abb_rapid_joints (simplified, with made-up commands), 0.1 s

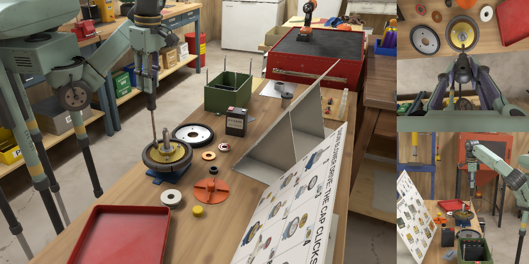R joints -47 124 59 101 44 109 -53, 565 -115 281, -8 -1 -100, -31 -95 3, 31. Torso joints 609. Base. Camera 856 -794 570, -20 83 -53, 98 22 -2
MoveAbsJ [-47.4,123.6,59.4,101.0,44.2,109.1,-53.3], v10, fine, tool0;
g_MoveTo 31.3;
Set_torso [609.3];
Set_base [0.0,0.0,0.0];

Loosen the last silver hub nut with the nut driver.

MoveAbsJ [-50.7,124.0,59.1,102.0,42.4,105.9,-80.4], v150, fine, tool0;
g_MoveTo 22.0;
Set_base [0.0,0.1,0.0];
